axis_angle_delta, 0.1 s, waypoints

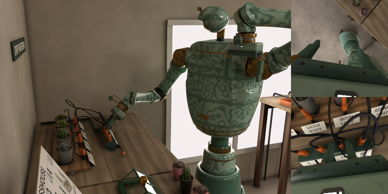R 474 -422 71, 66 -27 -70, -37 -93 1, 32. L 330 308 432, 0 0 -100, 1 -100 0, 110. Base. Camera 1240 855 613, -62 -75 -25, -77 64 -1

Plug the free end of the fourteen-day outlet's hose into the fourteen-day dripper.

right position: -0.3 0.1 0.2; rotation: -0.26 0.79 -0.55 0.1
left position: 0.0 0.0 0.0; rotation: 0.19 -0.31 -0.93 0.4
base: 0.0 0.0 0.0
